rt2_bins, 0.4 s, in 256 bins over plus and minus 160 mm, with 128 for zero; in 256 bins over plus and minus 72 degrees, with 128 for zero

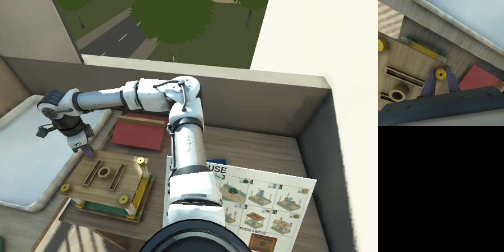R 592 408 174, 0 0 -100, 82 57 0, 25. Base. Camera 249 6 712, 68 6 -73, 9 -100 0

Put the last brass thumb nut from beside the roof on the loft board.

0 128 128 128 128 128 40 219 128 128 128
